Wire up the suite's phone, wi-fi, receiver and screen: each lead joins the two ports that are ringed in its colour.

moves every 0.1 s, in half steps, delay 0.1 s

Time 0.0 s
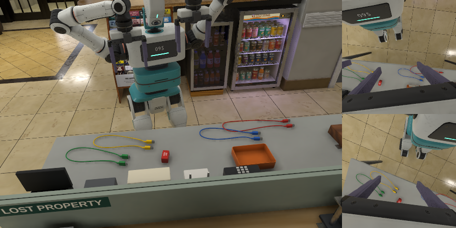C536 R446617499500600500595500531128e375566517 L517603514500600500595500532128e562556571

hold
B504500500
B515500500
B530500500
B544500500
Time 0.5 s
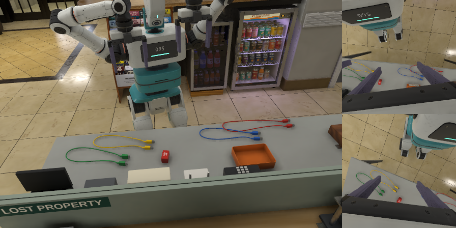C536 R448617494500600500595500532128e377566511 L519603509500600499595500532128e564556566

B554500500
B558500500
B558500499
B553500499
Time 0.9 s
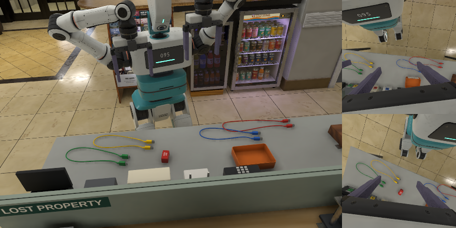C536 R455617473500600500595500531128e382566494 L526603488500600500595500532128e569556549

B544500500
B531500500
B517500500
B504500497
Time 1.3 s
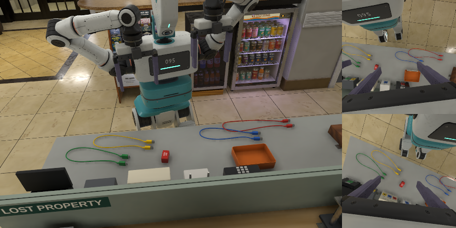C536 R460617456500600501595500531128e388566475 L532603471500600500595500532128e575556529

B499500487
B498500472
R498500499 B500500457
B500500446
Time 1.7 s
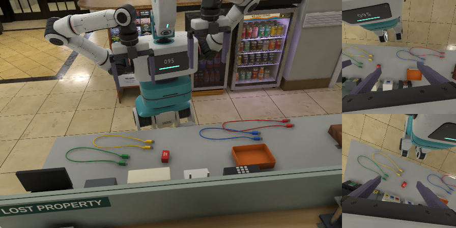C536 R455617458500600500597500526128e386566478 L527603469500600500597500526128e575556525

R497500501 L498500499 B501500437
B501500431
L498500499 B501500427
B500500428
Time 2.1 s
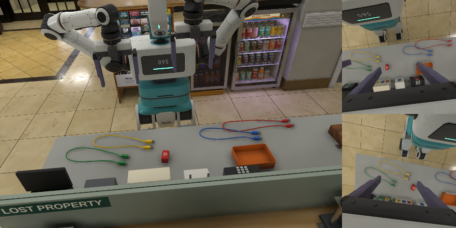C536 R435617466500600500600500504128e371566502 L508603459500600500600500504128e566556502

B500500432
B500500438
B500500447
B500500459
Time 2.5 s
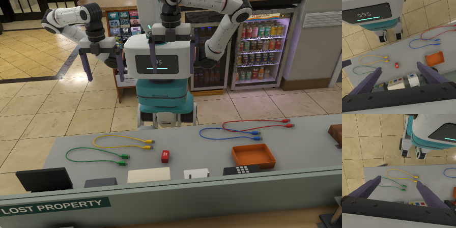C536 R422617474500600500599500486128e366566519 L492603456500600500599500487128e558556489

B500500473
R501500498 B500500488
R504500498 L503500499
hold
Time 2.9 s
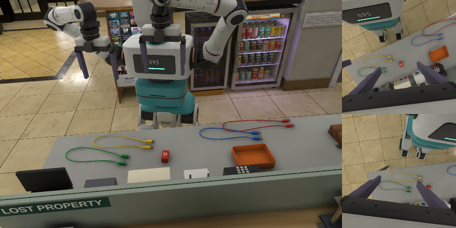C536 R417617478500600500598500480128e364566529 L486603455500600500598500480128e553556482

R500500500 L502500501
hold
hold
hold
